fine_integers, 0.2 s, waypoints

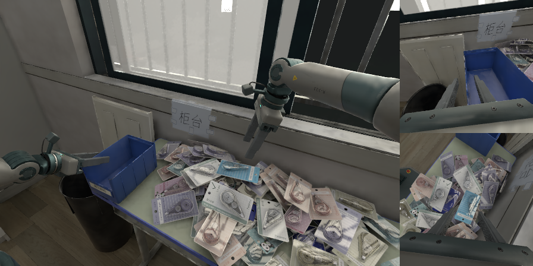R 688 203 210, -2 26 -96, 89 44 10, 72. L 466 703 104, 87 5 -50, 8 -100 3, 48. Camera 131 51 609, 72 44 -53, 52 -85 0
68776,20254,20994,-15558,-25248,-3180,7237,46648,70257,10387,-27050,-1326,-15659,4792

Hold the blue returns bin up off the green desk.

68785,20199,21000,-15560,-25238,-3184,7237,48572,70440,9430,-27027,-1349,-15616,4792
